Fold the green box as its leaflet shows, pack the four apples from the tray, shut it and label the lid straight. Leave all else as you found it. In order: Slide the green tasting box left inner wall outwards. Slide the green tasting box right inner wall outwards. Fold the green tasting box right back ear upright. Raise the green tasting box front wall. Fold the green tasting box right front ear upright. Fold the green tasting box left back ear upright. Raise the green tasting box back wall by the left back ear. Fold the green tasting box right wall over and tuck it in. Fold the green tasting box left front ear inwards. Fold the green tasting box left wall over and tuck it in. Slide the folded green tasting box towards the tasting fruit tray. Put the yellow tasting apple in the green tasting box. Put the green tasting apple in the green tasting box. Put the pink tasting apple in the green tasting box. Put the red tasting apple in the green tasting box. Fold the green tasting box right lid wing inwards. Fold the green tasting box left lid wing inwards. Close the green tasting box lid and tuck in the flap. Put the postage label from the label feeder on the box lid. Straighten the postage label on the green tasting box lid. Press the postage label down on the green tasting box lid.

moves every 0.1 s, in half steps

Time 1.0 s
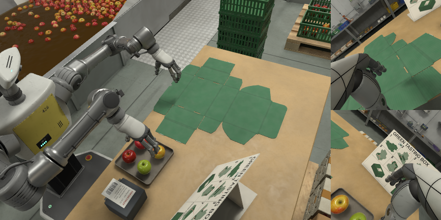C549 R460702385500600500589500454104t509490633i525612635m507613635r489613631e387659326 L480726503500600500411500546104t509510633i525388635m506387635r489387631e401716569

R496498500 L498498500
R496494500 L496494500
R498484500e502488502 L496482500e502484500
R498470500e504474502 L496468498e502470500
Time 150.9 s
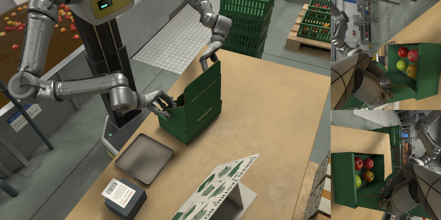C549 R486707424568569474534502594000t517541634i526553635m506556635r489559630e359657421 L536707478529568433592498538000t517460633i523448635m506445634r488443630e526676604

R506504537492532481500t502532484m500493496r500499500 L465504492483466492500t502470486
R508506537492534481500t502532484r500499500 L467504491483466490500t501470486i497518491
R509506535490534481500t502532484i494481490r500499500 L469506491483466488500t501470486m499506497r500502499
R509506533488536483500t502532484m500494497r500499500 L469506491483464488500t501470486
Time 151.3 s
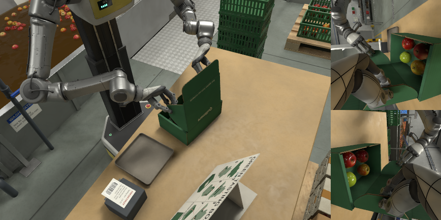C549 R487707431567559455555501583000t517541634i526554635m506555634r489558630e355676439 L530708476549559436580499560000t517460633i523447635m506446634r488445630e506690604

R505510529486534481500t502532485r500499500 L471510493481466486500t501470486
R501514528486532481500t502532485r500499500 L470514495479470484500t501470486
R495520528482524476500t502531485r500499500 L470520501478476482500t501470486m500505497
R491528529477518474500t502532485 L469526509476482478500t501470486
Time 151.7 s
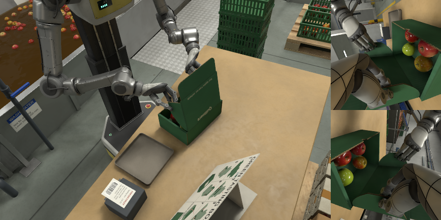C549 R488710435563545437571498570000t517541634i525554635m507556634r489557630e355695468 L526710475567545441566502575000t517460633i523447635m506446634r488445629e478701602

R485534527473512473500t502532485m499495497r500499500 L472532515475490473500t501470486i497519490
R482538524473508473500t502532485r500498500 L474538518473494471500t501470486
R482542522471502471500t502532485 L478542518473498469500t500470486
R482546518471500471500t502532485i495480490r500498499 L478546518473502469500t500470486
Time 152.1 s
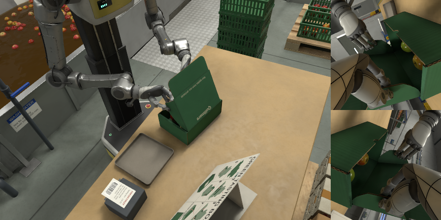C549 R485716440566520428575495567000t517541634i525554635m506556634r489556630e352699489 L521716478576520438562505578000t517460633i523447635m506446634r488445629e463701607

R482548516471500473500t502532484r500497499 L482548516473502469500t500470486
R484546515471500473500t502532484 L484546515473500469500t500470486
R489532511478500480500t502532484r500498499 L487532511482500478500t500470486
Rt502532485r500498499 L493512505t500470486
